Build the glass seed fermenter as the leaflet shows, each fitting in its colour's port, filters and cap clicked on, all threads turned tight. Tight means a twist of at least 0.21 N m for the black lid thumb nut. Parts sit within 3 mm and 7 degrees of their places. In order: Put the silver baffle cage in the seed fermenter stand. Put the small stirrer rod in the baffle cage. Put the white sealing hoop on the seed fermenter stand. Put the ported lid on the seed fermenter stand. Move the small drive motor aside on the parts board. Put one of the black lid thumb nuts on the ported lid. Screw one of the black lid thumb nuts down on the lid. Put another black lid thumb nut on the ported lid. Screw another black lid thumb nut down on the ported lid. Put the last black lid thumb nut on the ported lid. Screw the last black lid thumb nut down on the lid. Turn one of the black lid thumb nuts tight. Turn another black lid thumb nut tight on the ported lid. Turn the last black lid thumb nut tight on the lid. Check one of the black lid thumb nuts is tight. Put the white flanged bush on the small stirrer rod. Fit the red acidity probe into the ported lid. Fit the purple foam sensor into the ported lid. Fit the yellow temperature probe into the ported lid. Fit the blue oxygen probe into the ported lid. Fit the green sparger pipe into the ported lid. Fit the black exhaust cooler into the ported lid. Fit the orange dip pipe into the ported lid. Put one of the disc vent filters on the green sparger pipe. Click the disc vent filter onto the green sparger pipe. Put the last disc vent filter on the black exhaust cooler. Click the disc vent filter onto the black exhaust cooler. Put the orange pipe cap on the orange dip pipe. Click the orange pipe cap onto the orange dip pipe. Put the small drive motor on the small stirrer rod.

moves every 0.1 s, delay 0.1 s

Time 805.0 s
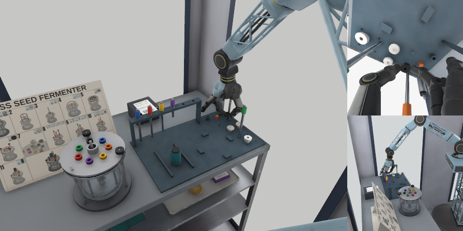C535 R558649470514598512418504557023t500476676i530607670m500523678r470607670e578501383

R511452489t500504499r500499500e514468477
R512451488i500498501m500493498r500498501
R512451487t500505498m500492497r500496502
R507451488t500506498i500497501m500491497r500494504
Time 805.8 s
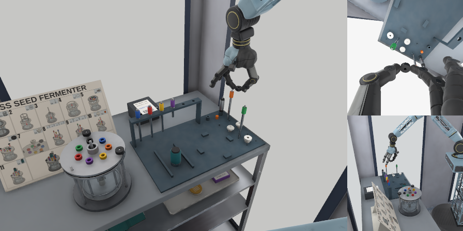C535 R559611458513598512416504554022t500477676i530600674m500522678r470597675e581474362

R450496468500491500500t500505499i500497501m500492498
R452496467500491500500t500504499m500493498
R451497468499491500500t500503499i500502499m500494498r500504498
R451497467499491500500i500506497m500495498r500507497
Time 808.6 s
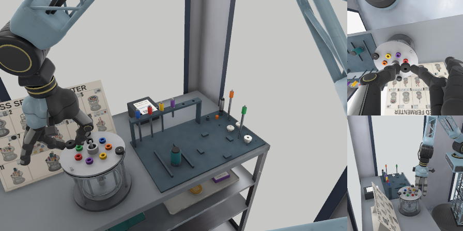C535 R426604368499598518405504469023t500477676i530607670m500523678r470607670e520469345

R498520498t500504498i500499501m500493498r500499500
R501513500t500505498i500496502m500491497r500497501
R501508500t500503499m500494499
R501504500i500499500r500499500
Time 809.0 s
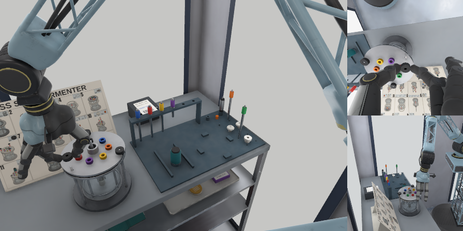C535 R423613366498598518405504468023t500477675i530606671m500523678r470605671e515473347

Ri500502499r500502499
Ri500503498
hold
hold
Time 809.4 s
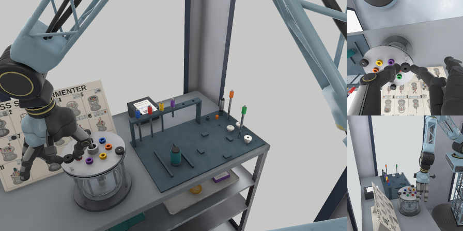C535 R424614366498598518405504468023t500477675i530605671m500523678r470606670e514473347

R500500500
R500501500
Ri500502500r500501500
hold
hold
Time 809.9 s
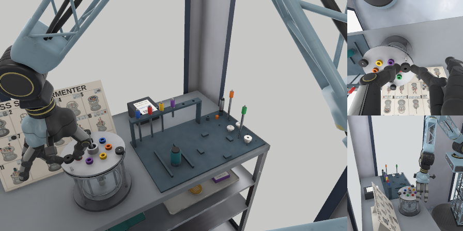C535 R423614366498598518405504468023t500477675i530608670m500523678r470607670e514474347

R502503497498500503500
R503507494496500506500i500502498m500494498r500500499
R504509495497500506500
R502508499i500501499
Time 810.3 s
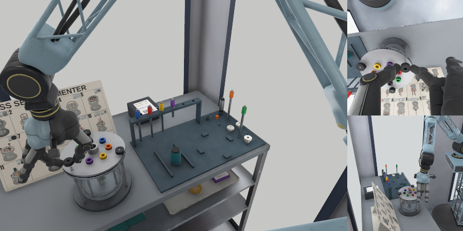C535 R424616365493599515405498468023t500477675i530608670m500523678r470607670e516473348

R500508499i500498501r500500501
R499507500499500500500r500500501
R501505500
R501504500r500500499
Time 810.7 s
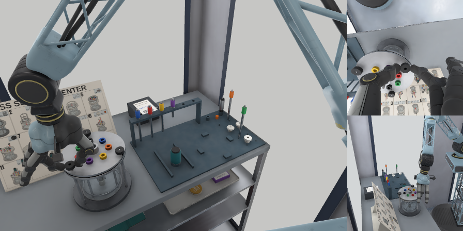C535 R424619365492599514405496468023t500477676i530607670m500523678r470608670e516474349

R500503499
R500502500
R500501500
hold
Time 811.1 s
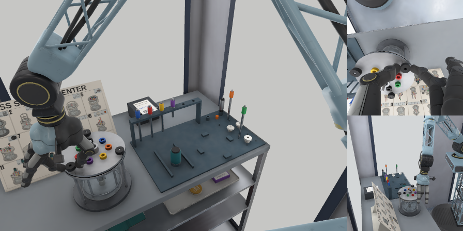C535 R424620365491599514405496468023t500477676i530607670m500523678r470608669e516475350

hold
Rr500499501
Rt500502500m500496499
Rt500501500m500499500r500500501
Rt500499500m500501500r500500499
Rr500500499
Rt500499500m500501500
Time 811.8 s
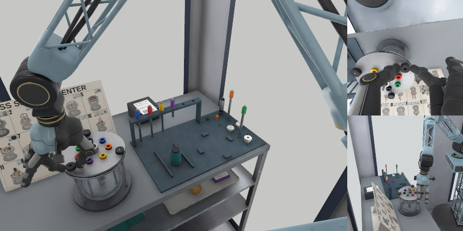C535 R424620365491599514405496468025t500475676i530607670m500523678r470607670e516475350

Rt500499500m500501500
Rt500497500m500503500
Rt500494500i500506496m500505500r500506497
Ri500511492r500508495
Ri500513490r500509494
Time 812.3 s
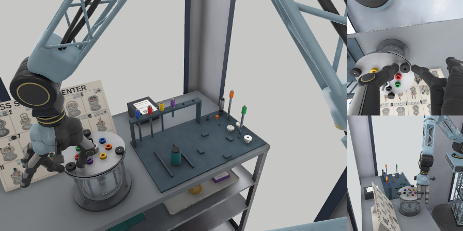C535 R424620365491599514405496468034t500471676i530611667m500528678r470612666e515475350

Ri500511492r500510493
Ri500507494r500510493
Ri500505496
Rr500503497
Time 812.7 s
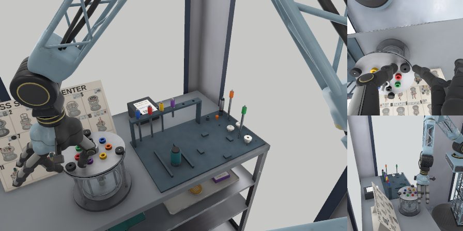C535 R424620365491599514405496468036t500469676i530622659m500529678r470623659e516475350

R501499500
R500493500499500499500
R500486500497500498500r500501499
R499486501494500496500
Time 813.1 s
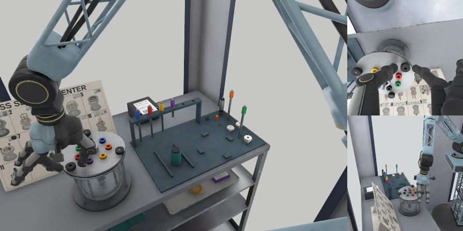C535 R424618365493599512405497468037t500469676i530624657m500529678r470624657e517475350

R500490502491500495500
R499495503491501495500
R499497502494501497500
R500498500497500498500
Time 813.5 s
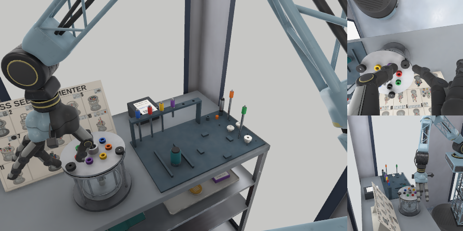C535 R424615365499600502405500469037t500469676i530624657m500529678r470625657e518479356

R500498499498500499500
hold
hold
hold
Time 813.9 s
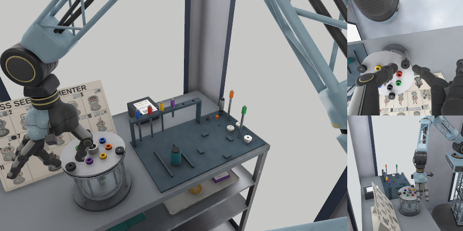C535 R424615365500600500405500469037t500469676i530624657m500529678r470625657e519480357

R499500500500484500500t500502500m500497500e504508509
R499501500500469500500t500505500m500494500
R500501501500461500500
R501500500500461500500t500505500m500494500
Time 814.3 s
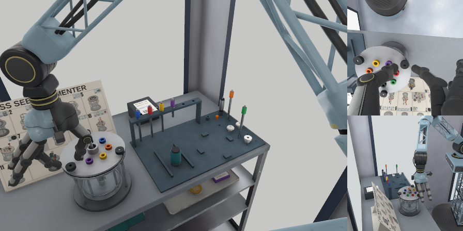C535 R424615365500600500417500444031t500471676i530624657m500525679r470625657e520482360

R501499499500461500500t500505500m500494500
R501500500500461500500t500505500m500494500e510514517
R500500500500461501500t500505500m500494500
R501500500500461501500t500505500m500494500
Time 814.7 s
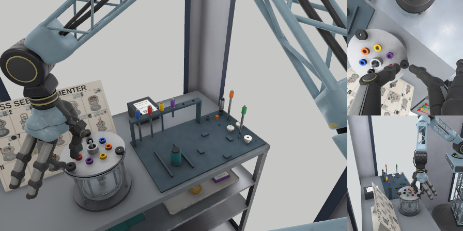C535 R424615365500600500460500409019t500477676i530624657m500519679r470625657e523487366

R500500500500461500500t500505500m500494500
R500500500500461500500t500505500m500494500
R500500500500461500500t500505500m500494499e507517515
R501500500500461500500t500505500m500494499
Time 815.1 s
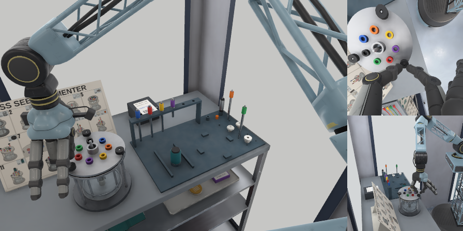C535 R424615365500600500514500401007t500482676i530624657m500512679r470625657e526493372

R501503500500461500500t500505500
R500507500500466500500t500505500m500497500
R500508500500494500500t500505500
R500506500500526500500t500501500e495495494
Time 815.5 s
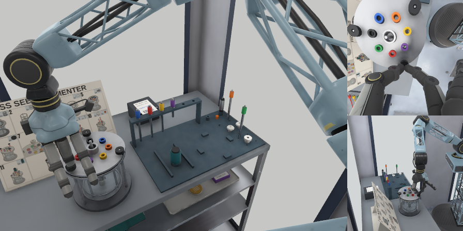C535 R424617365500600500557500418000t500488676i530624657m500508678r470625657e528500377

R500504499500544500500t500501499i500498502m500497499r500498502e493487489
R501505499500548500500r500497503e492485487
R501505500500548499500i500497503e491484486
R501504500499549499500r500497502
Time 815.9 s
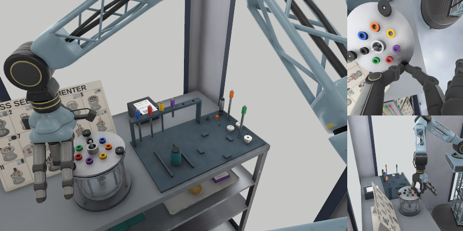C535 R424617365500600501506501400000t500487675i530623658m500508678r470623658e526495373

R501504500499550499500i500498502r500498502
R501504500500550500500
R501504500500549500500e490485483
R501504500499549500500i500500499r500500499e490488484
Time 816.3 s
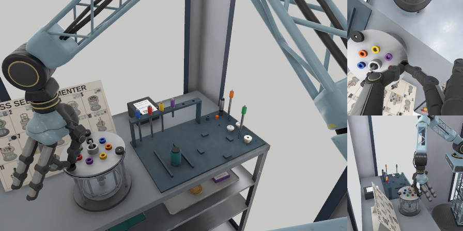C535 R423617365500600501442500419000t500487675i530621660m500508678r470621660e522488366

R501504500499550499500i500501499e489488484
R502504500500551499500i500500499e487487482
R502504500500552499500i500500501
R502504500500552500500
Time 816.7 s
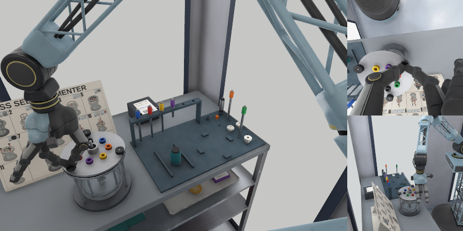C535 R423617365500600500401500484000t500488675i530621660m500508678r470617664e517481357

R502504500500552500500
R502504500500552500500
R502504500500553499500
R502505500500554499500e487493481
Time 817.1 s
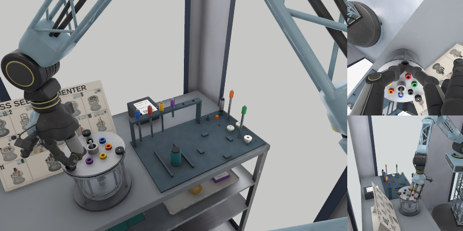C535 R423617365500600500411500545000t500488675i530620661m500508678r470616664e513477350

R502505500500554499500t500501500
R502504501500554500500
R503504501500554500500
R503504500500554499500
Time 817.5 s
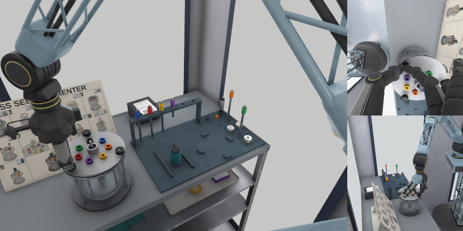C535 R423617365499600500466500594000t500487676i530620661m500507677r470616664e508473342

R503504500500554499500
R503504500500554499500
R503504499500554499500e487497482
R503504499500553499500
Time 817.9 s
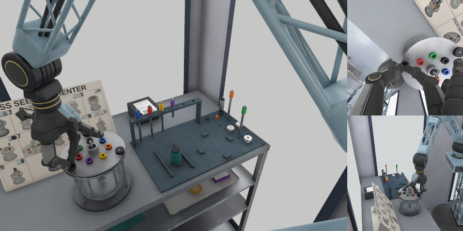C535 R424617366499600500539500592000t500487676i530620661m500506677r470616664e503471332

R502504499500553499500
R502503499500554499500m500500501
R501502499500554500500
R501501499500551500500t500501500m500501501
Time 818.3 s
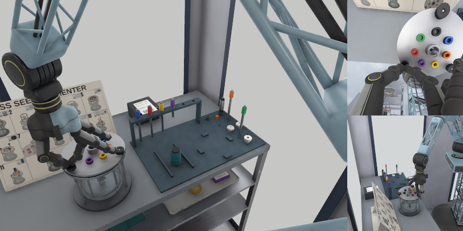C535 R424617366500600500591500542000t500486676i530620661m500506677r470616664e498470324

R501501499500533500500t500502499
R501501499500514499500
Rt500503499m500499500
hold
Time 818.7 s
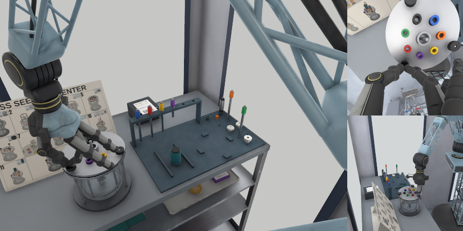C535 R424617365500600500600500505000t500486676i530620661m500506677r470616664e494469319

R501501500500497500500
R501497500500480500500
R501494500500461500500
R501493501500450500500e517498521
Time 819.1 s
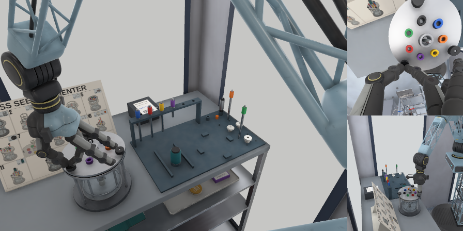C535 R424616365500600500595500531000t500487676i530620661m500507678r470616664e496469321

R500496501499447501500e517500524
R499498501499447501500e515502523
R499500500499447500500
R500500500500448500500
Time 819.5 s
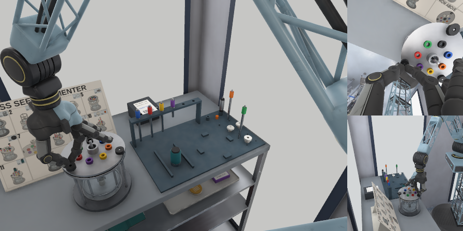C535 R424615365500600500556500583000t500487676i530620661m500507678r470616664e501469328

R500500500500448500500
R500500500500448501500
R500499500499447501500e515507524
R500500500499447500500
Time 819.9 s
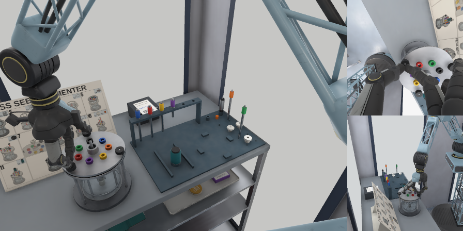C535 R424615365500600500485499599000t500487676i530620661m500507678r470616664e505470335

R500500500500448500500
R500500499500449500500
R500499499500449501500
R501500500499449500500e514512524
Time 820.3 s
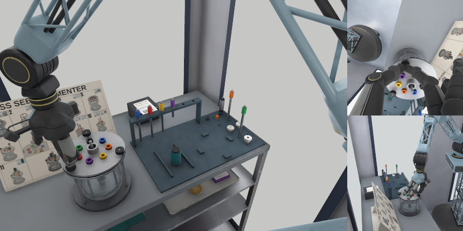C535 R424615365500600501422500563000t500487676i530620661m500507678r470616664e511473344

R501501500499450500500
R500500500500450500500
R500500499500450501500
R500499499500450501500e512514522
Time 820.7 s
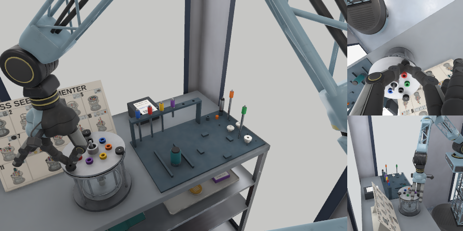C535 R424615365500600500400500496000t500487676i530620661m500507678r470616664e516478353

R501500500500450500500
R500500501500451500500
R500500499500451500500
R500500499500452500500e511518520
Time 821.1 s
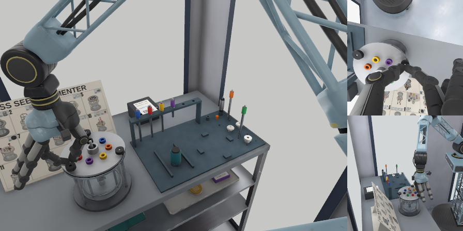C535 R424615365500600500432500426000t500487676i530620661m500507678r470616664e522485363

R501500500500452500500
R501501500500452500500
R500500500500451500500
R501500500500451500500
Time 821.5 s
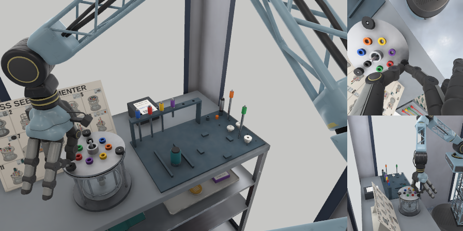C535 R424615365500600500486500401000t500487676i530620661m500507678r470616664e525490369

R501502500500452501500e509520518
R501505500500453501500
R500507500500460500500
R499506500500490500500
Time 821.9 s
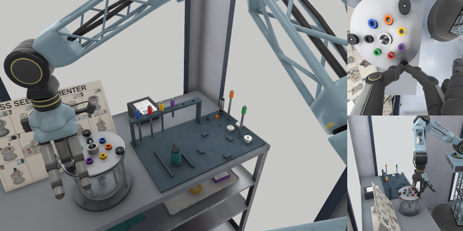C535 R424617365500600500556500417000t500487676i530620661m500507678r470616664e528500377

R500505499500524500500e495495495
R500504499500544500500e493487489
R500504500500548500500e491485486
R500503500500548499500e490484485
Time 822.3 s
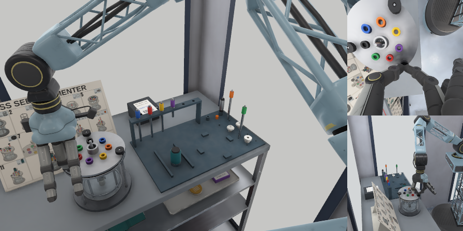C535 R424617365500600500514500401000t500486676i530620661m500506677r470616664e526496373

R500503500500548499500
R500503500499549500500
R500503500500550500500
R501503500500550500500
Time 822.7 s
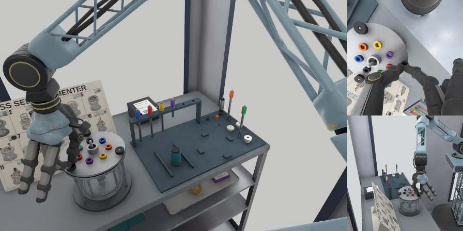C535 R424617365500600500456500410000t500486676i530620661m500506677r470616664e523490368

R500503500500550499500e489486483
R500503501500550499500
R500503502500551500500
R500504502500551500500
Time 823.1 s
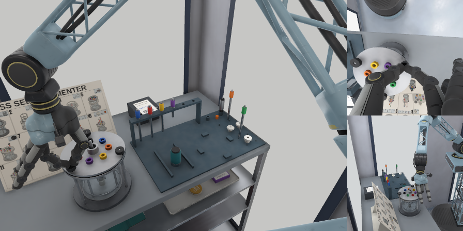C535 R424617365500600500409500459000t500486676i530620661m500506677r470616664e519484361

R501504501500551500500
R501504502500552499500e488490481
R502504502500552499500e488491482
R502504502500553499500e487491481
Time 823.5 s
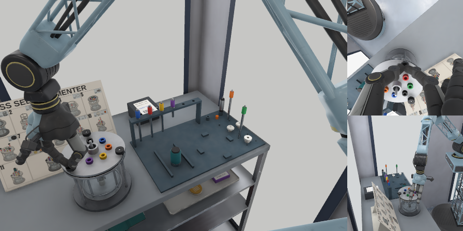C535 R423617365500600500407500537000t500486676i530620661m500506677r470616664e513478350

R502504502500554499500
R503504502500554499500
R503504501500554499500
R503504501501554499500
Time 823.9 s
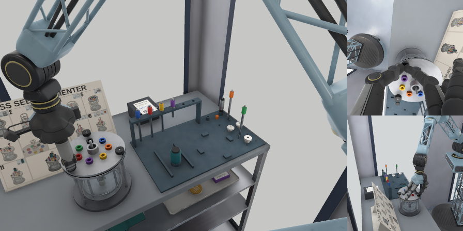C535 R423617365500600499449500586000t500486676i530620661m500506677r470616664e509474344

R503504500501554499500
R503504500500553499500e487495481
R503504500500554500500e488497483
R503504501500554499500
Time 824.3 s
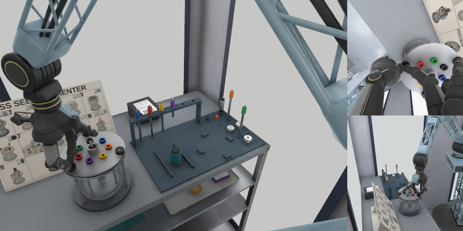C535 R424617365499600500530500596000t500486676i530620661m500505677r470616664e503471333

R502504500500554499500
R501504500500554499500
R501503500500554499500
R501502500501553499500
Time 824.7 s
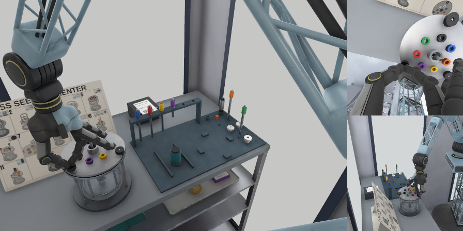C535 R424617365500600499587501550000t500486676i530620661m500505677r470616664e497470325

R501501500501550499500
R501501499500533500500
R501501500500514500500
hold
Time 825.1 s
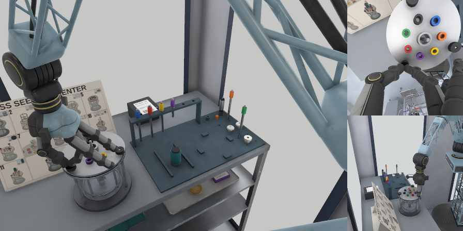C535 R424617365500600500600500505000t500486676i530620661m500506677r470616664e494469319

R501501500
R501501500500497500500
R501498500500480500500e508499510
R501494500500461500500
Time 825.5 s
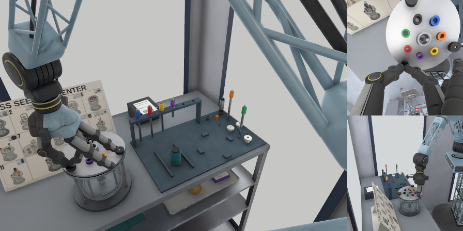C535 R424617365500600500600500509000t500486676i530620661m500506677r470616664e494469318

R501493501500450500500
R500495500500447500500
R499499500499447500500
R499500501499447500500
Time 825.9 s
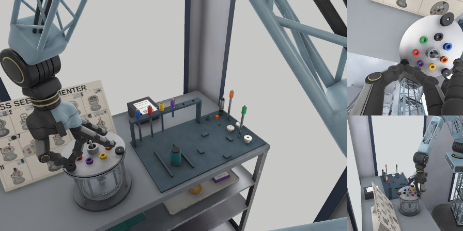C535 R424615365500600501571499571000t500486676i530620661m500507678r470616664e499469325

R500500501499448501500
R500499499500448501500e515504523
R500500499500448501500
R500500500500447500500
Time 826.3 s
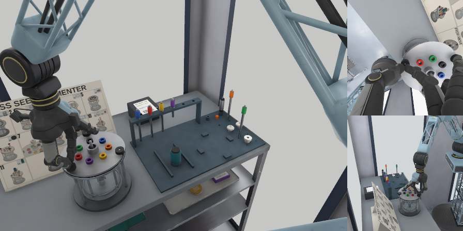C535 R424615365500600500495499600000t500486676i530620661m500507678r470616664e506471336

R500500500499447500500
R500500500499448500500
R500500500499448500500
R500500500500448501500
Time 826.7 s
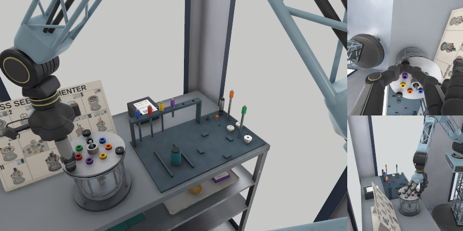C535 R424615365500600500428500570000t500486676i530620661m500507678r470616664e511474344

R500500499500448501500e514511523
R501500500500449500500
R501500500500449500500
R500500499500450500500
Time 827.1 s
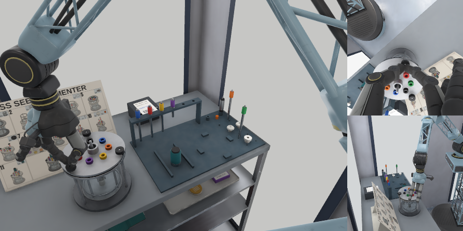C535 R424615365500600500400500504000t500486676i530620661m500507678r470616664e516478353

R500499499500450500500
R500500500500450500500e513516523
R500500501499451500500
R501501500499452500500
